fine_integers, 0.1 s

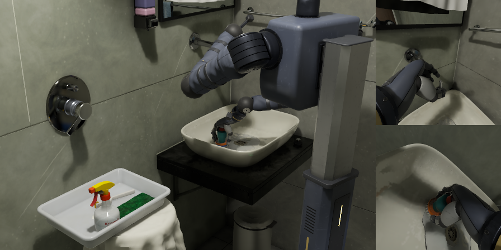R 525 -73 777, 1 0 -100, 96 28 1, 49, tips 14 17 124, 22 82 125, 4 82 125, -13 73 122, -27 75 110. L 581 -171 1177, 23 -63 -74, -96 -3 -27, 23, tips 16 -21 124, 15 -73 125, 7 -44 73, -9 -39 67, -21 -39 59. Base. Camera -911 1148 1622, 75 -54 -38, -58 -81 0
52509,-7339,77653,18802,25027,40,4935,1425,1742,12416,2231,8170,12549,391,8184,12540,-1274,7318,12183,-2747,7539,10955,58124,-17112,117678,18357,-19733,9515,2268,1556,-2054,12407,1522,-7262,12525,664,-4383,7303,-947,-3873,6749,-2093,-3890,5894,0,0,0

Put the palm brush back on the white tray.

52704,-7403,77513,18818,25047,23,3462,1737,5083,11426,2100,6034,12215,427,6939,12300,-1273,7292,12182,-2751,7521,10956,58571,-17284,117159,18242,-19653,9346,2468,1514,-1905,12397,1509,-7435,12530,666,-4369,7395,-978,-4109,7132,-2110,-3912,5967,15,-3,1
